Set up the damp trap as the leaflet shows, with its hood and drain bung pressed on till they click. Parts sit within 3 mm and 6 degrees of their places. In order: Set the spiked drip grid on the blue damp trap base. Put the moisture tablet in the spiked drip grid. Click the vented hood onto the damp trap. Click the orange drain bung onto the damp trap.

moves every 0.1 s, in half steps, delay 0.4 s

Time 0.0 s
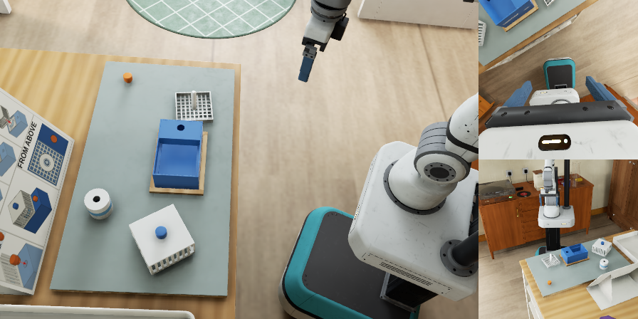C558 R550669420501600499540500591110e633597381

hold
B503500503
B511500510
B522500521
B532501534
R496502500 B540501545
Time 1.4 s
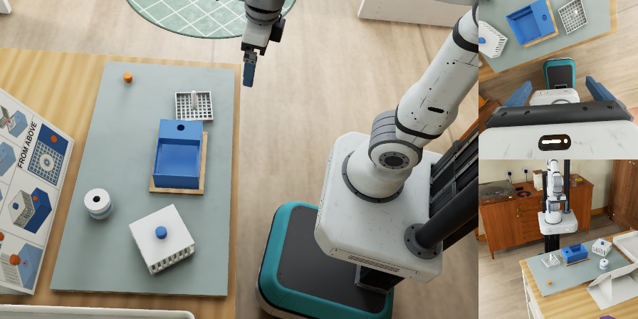C558 R516669414501600499525500597110e607597389

R504498502
hold
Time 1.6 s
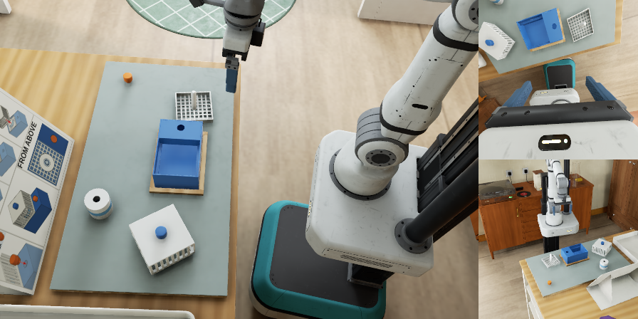C558 R507669410501600499519500598110e599597390

hold
hold
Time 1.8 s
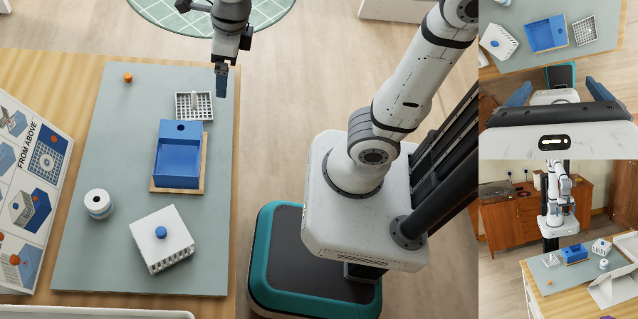C558 R503669407501600499515500599110e594597391

hold
hold
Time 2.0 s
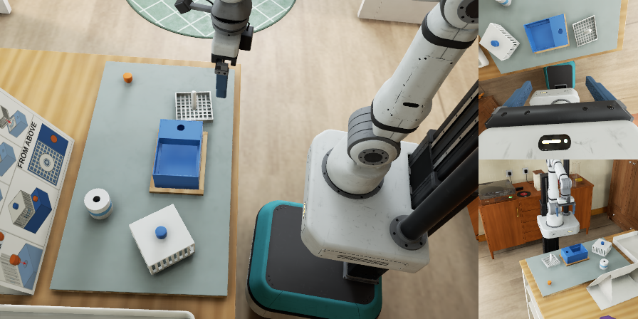C558 R503669408501600499515500599110e594597391

hold
R494516513500498500460 B500500500
